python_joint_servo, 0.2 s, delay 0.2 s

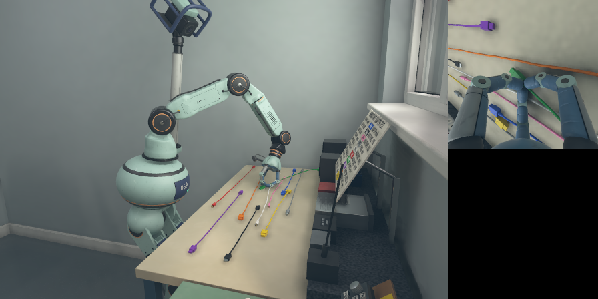R joints -29 54 86 154 -65 162, 413 152 8, -22 -52 -82, 33 75 -57, 4, tips 0 -9 131, 10 5 132, -10 4 132. Torso joints 285. Base. Camera 693 -1205 487, -32 92 -21, 95 32 -3
arm.servo_j([-0.515, 0.946, 1.504, 2.684, -1.135, 2.825])
arm.gripper.move(0.004)
arm.move_thumb(0.000, -0.009, 0.131)
arm.move_index(0.010, 0.005, 0.132)
arm.move_middle(-0.010, 0.004, 0.132)
torso.move(0.285)
base.move(0.000, 0.000, 0.000)

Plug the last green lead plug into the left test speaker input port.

arm.servo_j([-0.561, 0.843, 1.529, 2.646, -1.195, 2.760])
arm.gripper.move(0.000)
arm.move_thumb(0.000, -0.006, 0.129)
arm.move_index(0.003, 0.001, 0.127)
arm.move_middle(-0.003, 0.002, 0.128)
